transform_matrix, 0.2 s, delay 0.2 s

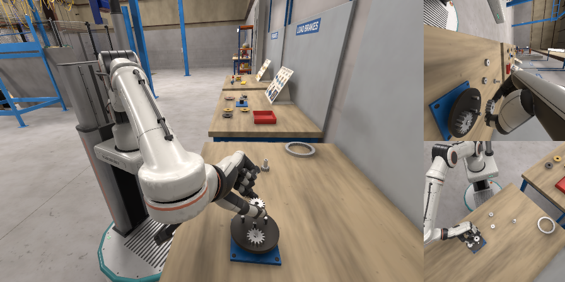R 724 -130 110, 57 46 -68, -64 77 -1, 19, tips 22 38 176, 21 92 178, 9 64 89, -15 61 79, -31 59 72. Base. Camera 832 -486 470, -49 75 -45, 85 52 -5
matrix: -0.522 -0.637 0.568 0.724 -0.443 0.771 0.457 -0.130 -0.729 -0.013 -0.684 0.110; gripper: 0.019; thumb: 0.022 0.038 0.176; index: 0.021 0.092 0.178; middle: 0.009 0.064 0.089; ring: -0.015 0.061 0.079; little: -0.031 0.059 0.072
base: 0.000 0.000 0.000

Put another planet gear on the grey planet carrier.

matrix: -0.455 -0.723 0.519 0.747 -0.503 0.690 0.520 -0.130 -0.735 -0.024 -0.678 0.104; gripper: 0.004; thumb: 0.024 0.062 0.169; index: 0.025 0.067 0.170; middle: 0.009 0.064 0.088; little: -0.030 0.059 0.073
